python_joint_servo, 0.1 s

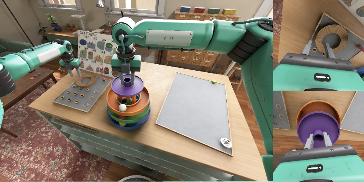R joints 106 14 -92 97 -74 89 -95, 521 41 229, 0 1 -100, -5 -100 -1, 34. L joints 92 36 -104 46 99 -81 9, 777 433 70, 1 1 -100, 0 -100 -1, 46. Torso joints 627. Base. Camera 138 2 560, 70 0 -71, 0 -100 0
right.servo_j([1.848, 0.244, -1.607, 1.689, -1.299, 1.558, -1.656])
right.gripper.move(0.034)
left.servo_j([1.600, 0.627, -1.811, 0.807, 1.726, -1.419, 0.164])
left.gripper.move(0.046)
torso.move(0.627)
base.move(0.000, 0.000, 0.000)

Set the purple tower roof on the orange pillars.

right.servo_j([1.850, 0.231, -1.581, 1.637, -1.218, 1.615, -1.684])
right.gripper.move(0.024)
